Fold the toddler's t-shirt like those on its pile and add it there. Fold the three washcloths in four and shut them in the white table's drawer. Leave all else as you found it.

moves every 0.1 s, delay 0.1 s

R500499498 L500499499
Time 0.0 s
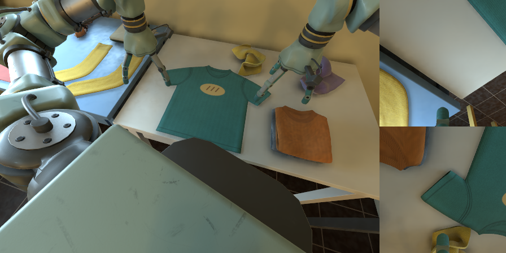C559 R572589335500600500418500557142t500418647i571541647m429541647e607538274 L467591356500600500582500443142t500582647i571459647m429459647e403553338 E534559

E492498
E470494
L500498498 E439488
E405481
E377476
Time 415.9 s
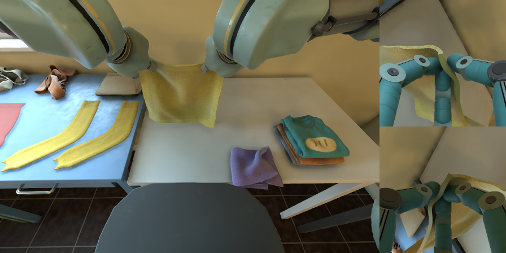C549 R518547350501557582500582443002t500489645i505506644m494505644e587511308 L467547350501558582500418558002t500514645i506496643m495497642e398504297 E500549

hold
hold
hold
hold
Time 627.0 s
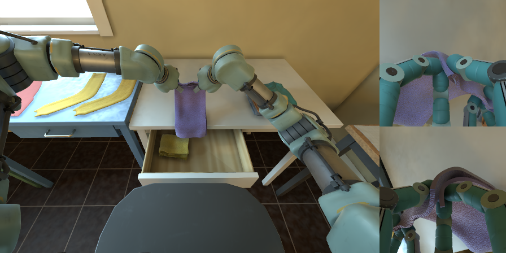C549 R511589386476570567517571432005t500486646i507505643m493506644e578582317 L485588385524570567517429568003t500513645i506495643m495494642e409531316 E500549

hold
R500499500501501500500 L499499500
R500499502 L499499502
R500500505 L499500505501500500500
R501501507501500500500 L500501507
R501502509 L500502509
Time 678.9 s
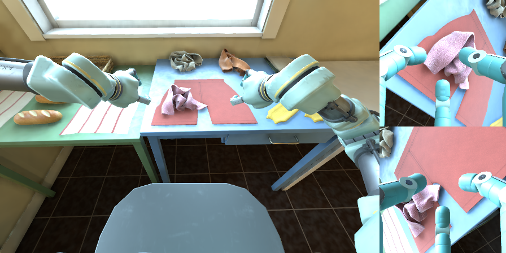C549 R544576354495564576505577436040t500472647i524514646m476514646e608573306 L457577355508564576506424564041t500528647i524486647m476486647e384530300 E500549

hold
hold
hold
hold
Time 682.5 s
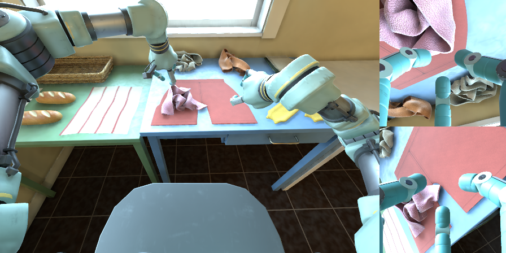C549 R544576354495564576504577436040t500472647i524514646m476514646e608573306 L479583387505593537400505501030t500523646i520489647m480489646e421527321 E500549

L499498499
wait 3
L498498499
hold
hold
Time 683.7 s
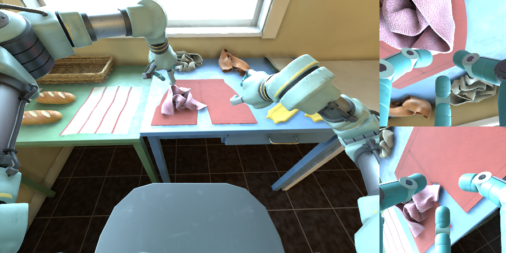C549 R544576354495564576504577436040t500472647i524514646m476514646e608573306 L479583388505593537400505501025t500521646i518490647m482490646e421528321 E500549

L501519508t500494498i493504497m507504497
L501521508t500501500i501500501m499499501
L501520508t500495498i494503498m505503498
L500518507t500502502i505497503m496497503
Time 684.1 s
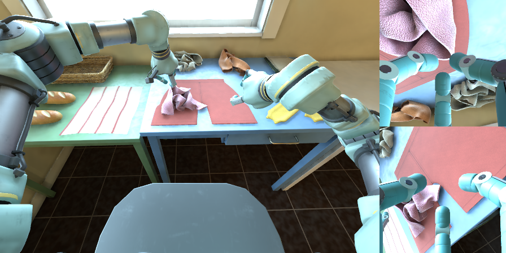C549 R544576354495564576504577436040t500472647i524514646m476514646e608573306 L479590391505593537400505501014t500517645i512493644m488493644e423532322 E500549

L500514506i504497502
L500512504t500503502
L500510503
L500509502
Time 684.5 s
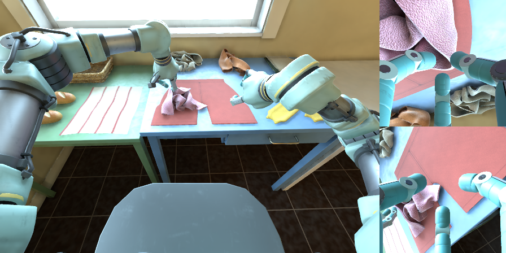C549 R544576354495564576504577436040t500472647i524514646m476514646e608573306 L479595393505593537400505501020t500518647i515491646m485491646e424536324 E500549

L500507503
L500507502
L500507502
L500507501
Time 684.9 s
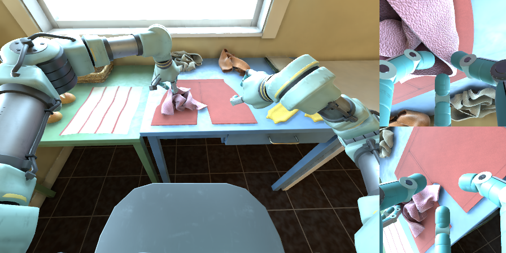C549 R544576354495564576504577436040t500472647i524514646m476514646e608573306 L480599395505593537400505501021t500519647i516490646m484490647e425539324 E500549

L499505502
L499504501
L499503501
L500503500
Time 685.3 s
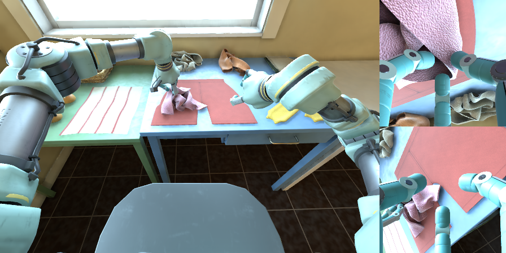C549 R544576354495564576504577436040t500472647i524514646m476514646e608573306 L480601396505593537400505501021t500519647i516490646m484490647e426541325 E500549

hold
hold
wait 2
Lt500498499i499501499m502501499
Lt500494498i494504497m507504497
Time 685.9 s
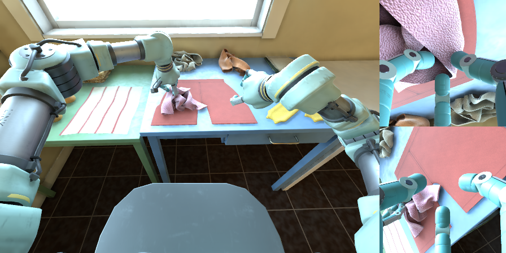C549 R544576354495564576504577436040t500472647i524514646m476514646e608573306 L480602396505593537400505501021t500519647i516490646m484490647e426541325 E500549

Lt500491496i490506495m511507494
Lt500491496i489506495m511507494
Li492505496m508505496
Lt500497499
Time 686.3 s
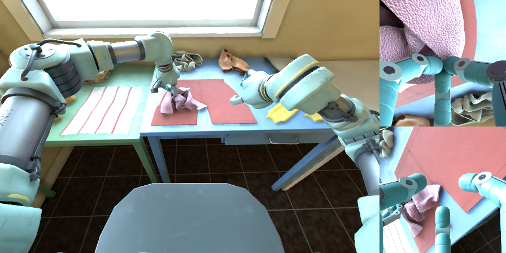C549 R544576354495564576504577436040t500472647i524514646m476514646e608573306 L480602396505593537400505501001t500510643i507496642m494497642e426541325 E500549

L498498499
Lt500497499
Li495502498m504502498
L498499499
L498499498
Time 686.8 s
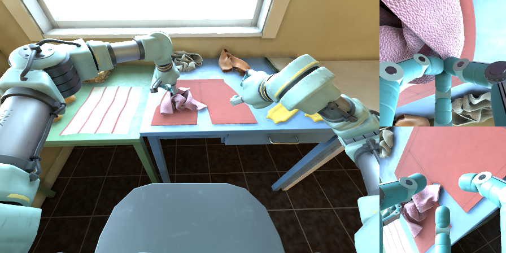C549 R544576354495564576504577436040t500472647i524514646m476514646e608573306 L479602396505593537400505501000t500509643i507497642m494497642e426541325 E500549

L498499498t500497499m505502498
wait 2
Lt500496499
hold
Li494503497
Lt500496498m506503497
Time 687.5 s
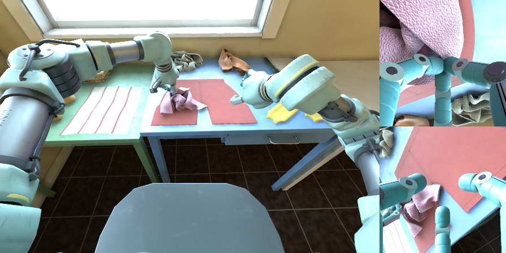C549 R544576354495564576504577436040t500472647i524514646m476514646e608573306 L479602396505593537400505501000t500508644i506497643m494497643e426541325 E500549

hold
Li494503497
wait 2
L500496499t500494497i492504496m508504496
L500494498t500493496i490505494m510505494
L501490498
L501487497t500492496i490505494m510506494
L502483496
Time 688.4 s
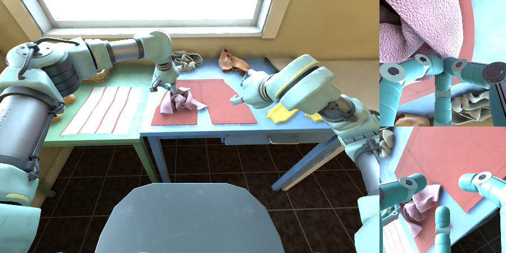C549 R544576354495564576504577436040t500472647i524514646m476514646e608573305 L479601396505593537400505501000t500508644i506497643m494497643e426541324 E500549

L503481496
L503480496
L503480496t500502503i503498504m497498504
L503479496t500500502i501499503m499499503
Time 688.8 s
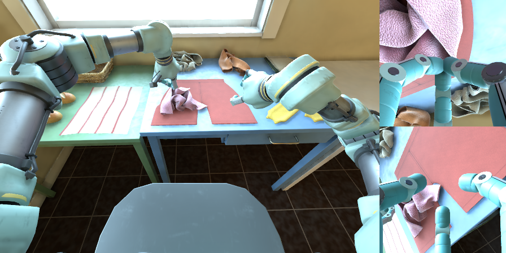C549 R544576354495564576504577436040t500472647i524514646m476514646e608573306 L480595395505593537400505501000t500508644i506497643m494497643e426537324 E500549

L504478495t500499502m500500503e507486499
L504477494501502500500t500496501i497502501m503502501
L504476494503503500500t500495500i496502500m504502500
L503483495503503500500t500497499i497502500m502501499
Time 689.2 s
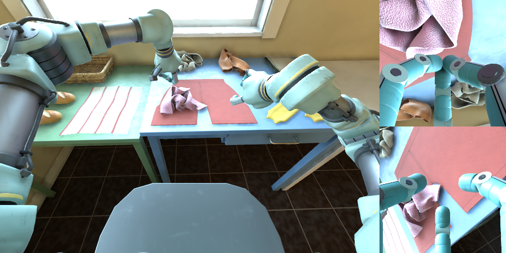C549 R544576354495564576504577436040t500472647i524514646m476514646e608573306 L482588394506592538400505502000t500508648i508496647m493496648e427532323 E500549

L501490497t500494497i494503497m507504496
Lt500494497i494504496
hold
hold
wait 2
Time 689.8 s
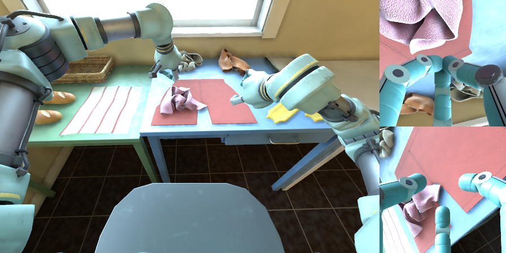C549 R544576354495564576504577436040t500472647i524514646m476514646e608573306 L483584393506592540400505505000t500507647i507496647m494496647e426530322 E500549

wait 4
Li494503497
Lt500495497
hold
R498498499t500502500i499499500m501500500 L499499498500501500500t500497498i496502497m505503497
R496498501499501500500t500504499i495497499m505497499 L497498497501502501500t500507499i505497499m495497499
R493498504498501500500t500502500i499499500m501500500 L494496495502505503500t500520500i517491500m483490500
R489499508496502501500t500503499i497498499m503498499 L491494493504508505500t500525500i521488500m478487500
R485499510495502501500t500508497i491495496m509495496 L488493490505511507500t500520500m481489500
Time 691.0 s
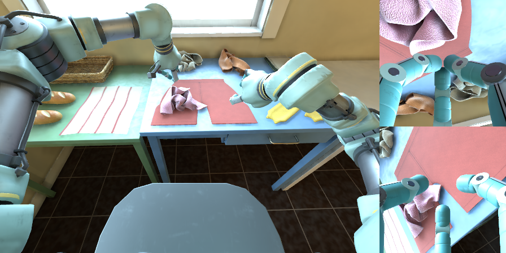C549 R543576355495565576504576435034t500475646i522512646m479512646e607572307 L482584393506591540400504507010t500514647i511494646m490494646e425530322 E500549

R482499513494503502500t500501500i499499500m501499500 L485491489506514508500
R480498515494503502500t500505499i493496498m506496498 L483490488506515509500
R479498517493503502500t500498502i502501502m498501502 L482490487506516509500t500501500m499500500
R479498517493503501500t500497501i503502502m497502502 L482490487506517509500t500499500
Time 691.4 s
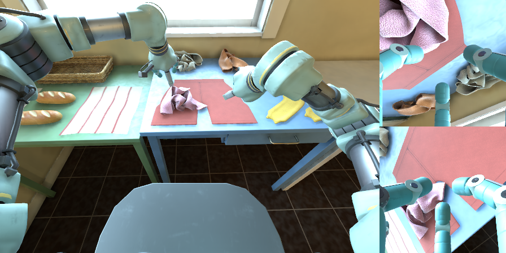C549 R538577359496570571500572430025t500479645i518510645m483510645e601569311 L477582390504589545403494522050t500534647i528484647m472483647e418528320 E500549

R479499517493503501500 L482490487507517509500t500499500
R479499516493503502500e472498514 L482490487507517509500
R479498516493503502500 L483490487507516510500
R480498516493503502500 L483490487506516510500
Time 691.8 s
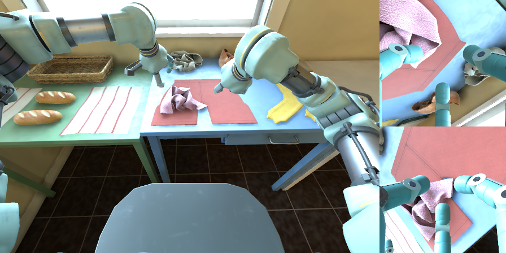C549 R531577366497576565497565424031t500476646i520511646m480512646e593566316 L471579386505586552410481540050t500533647i528484647m472484647e410528317 E500549

R481498516493504502500 L484491487506516510500
R481499516493504502500 L483492487506516509500
R480499515493503502500 L484492487507517509500
R480499515494503502500 L485493487507517509500
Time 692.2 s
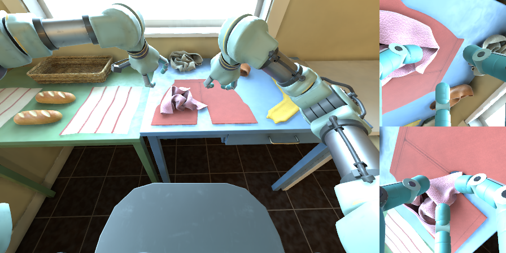C549 R525577371498581558492558419032t500476646i520512647m480512646e584563320 L465576382505582557422468554050t500533647i528484647m472484647e402528313 E500549

R481499514494503502500 L486494487507517510500
R482500514494503502500 L486495487507516510500
R483501514494503501500e471502506 L487495486506516510500
R483502513495503501500 L487496486506516509500
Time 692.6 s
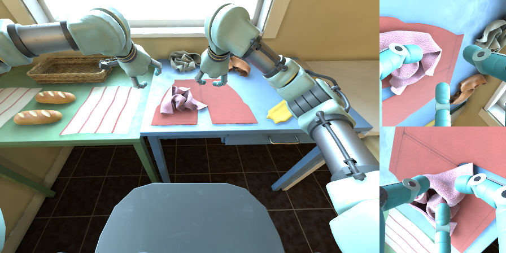C549 R518577377498586551487551415032t500476646i520512647m480512646e575561323 L460574378509578562439455565050t500533647i528484647m472484647e394529308 E500549

R483503512495502501500 L488496486506516509500
R483505511496502501500 L489497486507516509500
R483507511496502502500 L490497486507517510500
R484508511496503502500 L490497486507517510500
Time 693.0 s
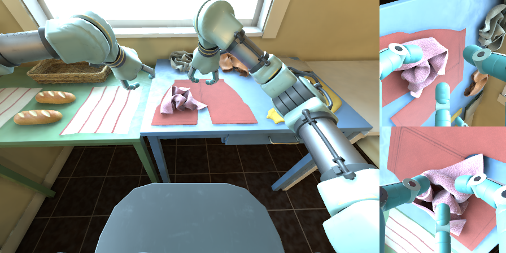C549 R512579382499589545484545412032t500476646i520512647m480512646e566561325 L456573374513574566458444571050t500533647i528484647m472484647e386532303 E500549

R484510511496502502500 L490497486507517510500
R484510511496502501500 L490497486507516509500
R485512511496502501500 L490497486507516509500
R485511510495502501500 L491497486506516509500
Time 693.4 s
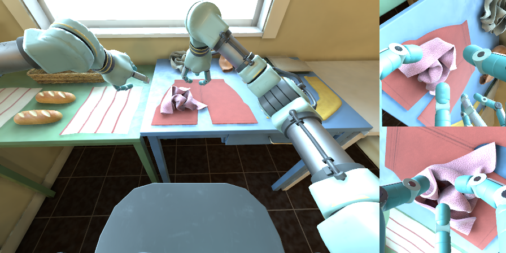C549 R506583386498591541481540410032t500476646i520512647m480512646e558562326 L452572369518570569479434572050t500533647i528484647m472484647e380535297 E500549

R485512510495502501500 L491497486506516510500
R484512510496502501500 L491498486507517510500
R485512510496503502500 L490498486507517509500
R485511510496503502500 L491498486506516509500
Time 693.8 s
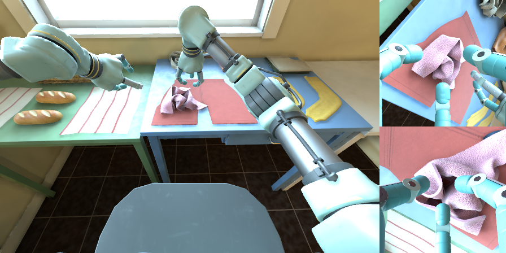C549 R500587390498594535478534408032t500476646i520512647m480512646e548562326 L449572365524567570501428569050t500533647i528484647m472484647e374538291 E500549

R487509509496502501500 L492497488506514508500
R488508507497501501500 L494497489505513508500
R492505505498501501500 L495497492504510506500
R495503503 L496497494503507504500
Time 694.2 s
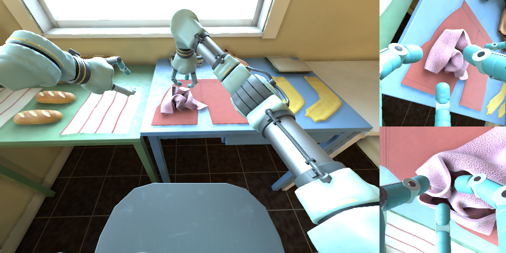C549 R495592394498595530475529407032t500476646i520512647m480512646e540559325 L446572361530565570520424562050t500533647i528484647m472484647e369541284 E500549

L499498496
hold
R501499498500500500500
hold
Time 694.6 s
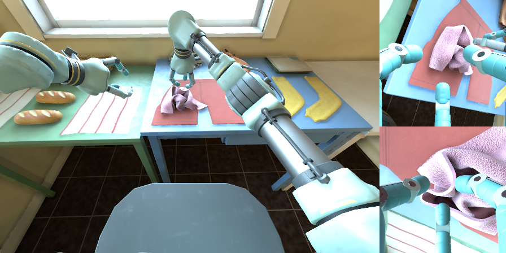C549 R494593395497596529475528407032t500476646i520512647m480512646e537558325 L445571360532564570527423558050t500533647i528484647m472484647e367541282 E500549

hold
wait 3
R502498497 L502498499
hold
hold
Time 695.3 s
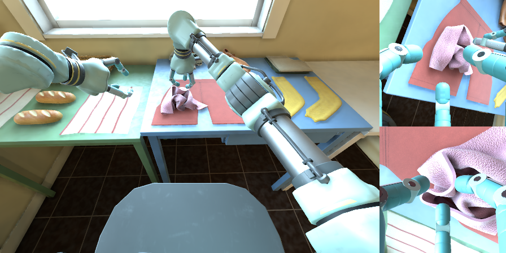C549 R494593395497596529475528407032t500476646i520512647m480512646e537558325 L445571360532564570526423558050t500533647i528484647m472484647e367541282 E500549

L502499499
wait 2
R501500498500498500500
R501502498500496499500
R501506498500493498500
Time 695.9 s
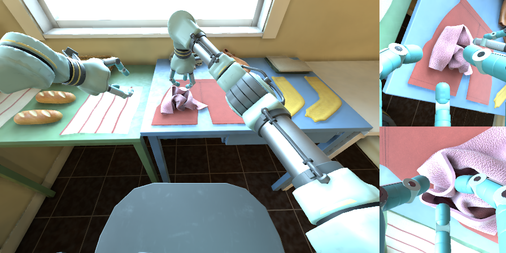C549 R494593395497596529475527407032t500476646i520512647m480512646e537558325 L445571360532564570526423558050t500533647i528484647m472484647e367541282 E500549

R501509498501490497500
R500512498501488496500
R500512498501487496500
R500512498500490497500
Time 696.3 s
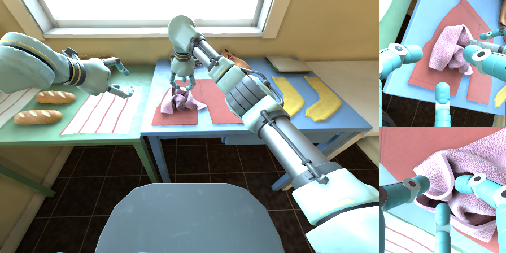C549 R494596395497596529486528405032t500476646i520512647m480512646e537560325 L445571360532564570526423558050t500533647i528484647m472484647e367541282 E500549

R501511498
R501510499
R501509499
R501509499
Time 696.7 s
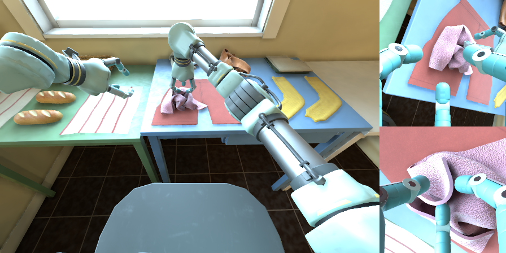C549 R493601395497596529495529404032t500476646i520512647m480512646e537562324 L445571360532564570526423558050t500533647i528484647m472484647e367541282 E500549

R502509499
R502508499
R502507499
R501505499
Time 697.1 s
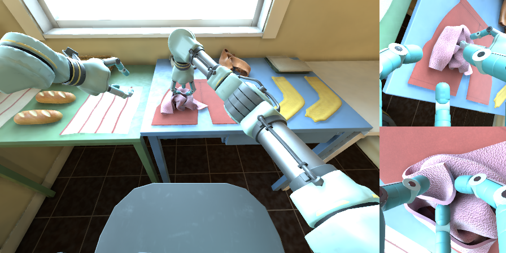C549 R493604396497596529495529404032t500476646i520512647m480512646e537564324 L445571360532564570526423558050t500533647i528484647m472484647e367541282 E500549

R501503498
hold
hold
hold
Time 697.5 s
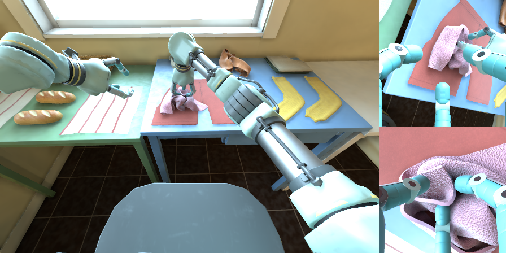C549 R493606396497596529495529404032t500476646i520512647m480512646e537565324 L445571360532564570526423558050t500533647i528484647m472484647e367541282 E500549

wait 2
Rt500505498i493496497m506496497
Rt500510496i487493494m512493494
Rt500512495i484491492m516491492
Rt500509496
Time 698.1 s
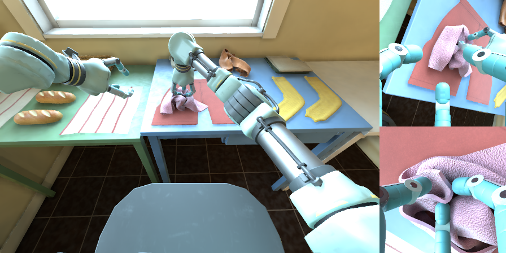C549 R493606396497596529495529404021t500480645i515509644m485509644e537565324 L445571360532564570526423558050t500533647i528484647m472484647e367541282 E500549

Rt500506498i493496497m507496497
R501499499i493497497
Rm507497497
Rt500504499i493497497m508497497
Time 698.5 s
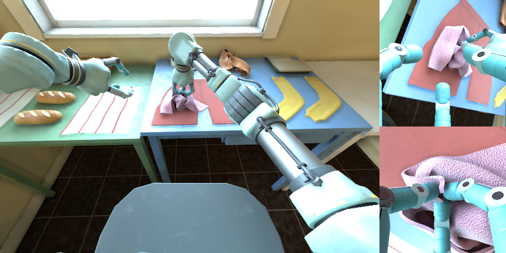C549 R493606396497596529495529404006t500487642i509504642m490504641e537565324 L445571360532564570526423558050t500533647i528484647m472484647e367541282 E500549

Ri492497497
Rt500505499
Ri491496496m509496496
R502498498t500506498
Rt500506497i490496495m510495495
Rt500507497i490495495
Rm511495495
hold
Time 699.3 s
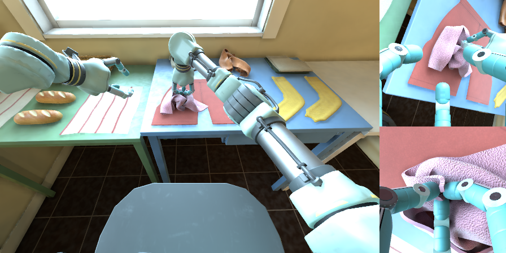C549 R493606396497596529495529404005t500488644i509504643m491504643e537565324 L445571360532564570526423558050t500533647i528484647m472484647e367541282 E500549

R501498499i489495494
Rt500508497m511495494
hold
hold
Rt500508496i488494493m512494493
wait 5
R502498497
R502497497
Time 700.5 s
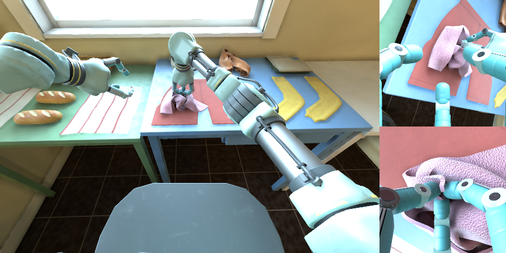C549 R493606396497596529495529404005t500488644i509504644m491504644e536564324 L445571360532564570526423558050t500533647i528484647m472484647e367541282 E500549

hold
R501496497
R501495497
R501494497
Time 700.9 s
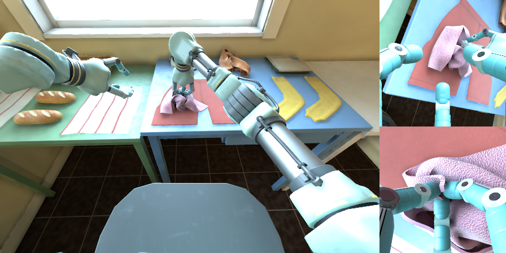C549 R493605396497596529495529404005t500488644i509504644m491504644e537565324 L445571360532564570526423558050t500533647i528484647m472484647e367541282 E500549

R501493497501499500500
R501491496502499500500
R501489495503499500500
R502486494503499499500
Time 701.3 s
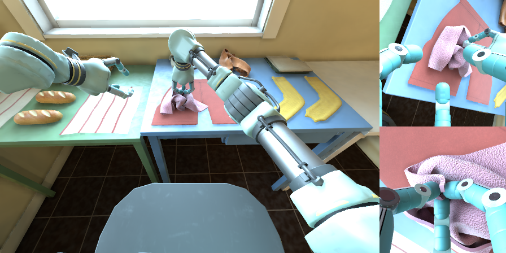C549 R493604396497595530496529405005t500488644i509504644m491504644e537564324 L445571360532564570526423558050t500533647i528484647m472484647e367541282 E500549

R502484494503498499500
R502481494504498499500
R501480494504498499500
R501481494503498499500
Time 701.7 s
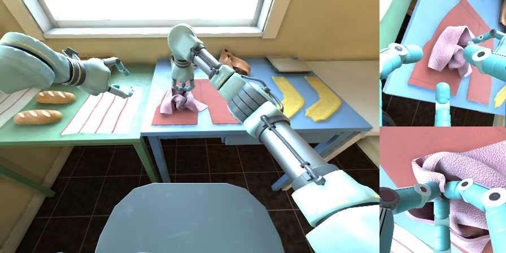C549 R493599395498594533498533406005t500488644i509504644m491504644e540564325 L445571360532564570526423558050t500533647i528484647m472484647e367541282 E500549

R501483495502498499500
R501487496502499500500
R501490497
R502494497501500500500
